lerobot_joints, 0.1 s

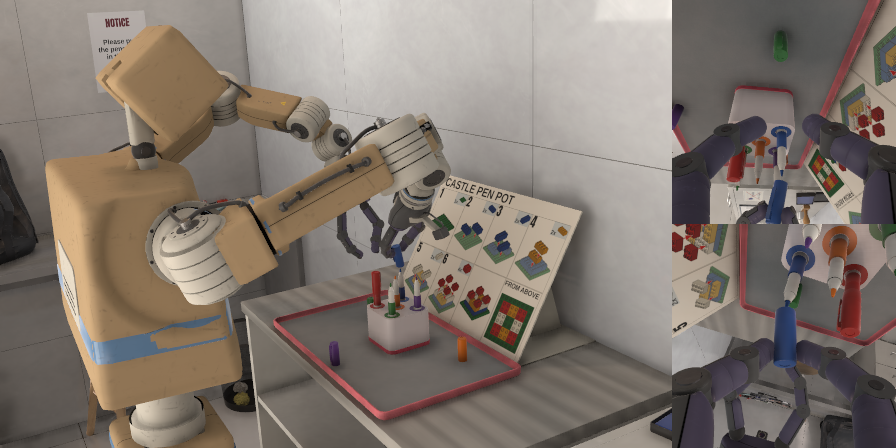R joints 114 9 -110 74 -40 32 -21, 489 23 987, 6 59 -81, -96 -18 -20, 11, tips 0 -14 146, 0 14 146. L joints 124 24 -127 88 -40 35 -5, 482 142 957, 7 -40 -91, 98 18 0, 25, tips 0 21 146, 0 -20 147. Torso joints 433. Base. Camera -198 -1173 1439, 41 87 -27, 89 -44 -7
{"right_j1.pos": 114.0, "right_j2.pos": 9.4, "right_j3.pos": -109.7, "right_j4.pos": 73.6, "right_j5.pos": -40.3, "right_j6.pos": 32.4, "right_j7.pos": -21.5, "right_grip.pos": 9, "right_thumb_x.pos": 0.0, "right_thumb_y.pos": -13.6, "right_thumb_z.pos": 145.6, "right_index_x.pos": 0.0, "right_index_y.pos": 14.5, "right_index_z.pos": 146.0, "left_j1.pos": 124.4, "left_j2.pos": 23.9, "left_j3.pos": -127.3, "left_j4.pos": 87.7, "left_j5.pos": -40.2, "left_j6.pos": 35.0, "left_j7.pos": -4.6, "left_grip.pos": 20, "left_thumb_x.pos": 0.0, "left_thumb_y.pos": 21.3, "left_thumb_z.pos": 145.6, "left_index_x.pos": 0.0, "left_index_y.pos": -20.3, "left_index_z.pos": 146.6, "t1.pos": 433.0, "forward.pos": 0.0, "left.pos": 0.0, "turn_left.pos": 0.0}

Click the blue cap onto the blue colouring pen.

{"right_j1.pos": 112.9, "right_j2.pos": 9.4, "right_j3.pos": -109.7, "right_j4.pos": 73.0, "right_j5.pos": -39.8, "right_j6.pos": 32.5, "right_j7.pos": -21.8, "right_grip.pos": 0, "right_thumb_x.pos": 0.0, "right_thumb_y.pos": -6.1, "right_thumb_z.pos": 142.4, "right_index_x.pos": 0.0, "right_index_y.pos": 2.0, "right_index_z.pos": 140.9, "left_j1.pos": 124.4, "left_j2.pos": 23.9, "left_j3.pos": -127.3, "left_j4.pos": 87.6, "left_j5.pos": -40.2, "left_j6.pos": 35.1, "left_j7.pos": -4.7, "left_grip.pos": 20, "left_thumb_x.pos": 0.0, "left_thumb_y.pos": 21.3, "left_thumb_z.pos": 145.6, "left_index_x.pos": 0.0, "left_index_y.pos": -20.3, "left_index_z.pos": 146.6, "t1.pos": 433.0, "forward.pos": 0.0, "left.pos": 0.1, "turn_left.pos": 0.0}
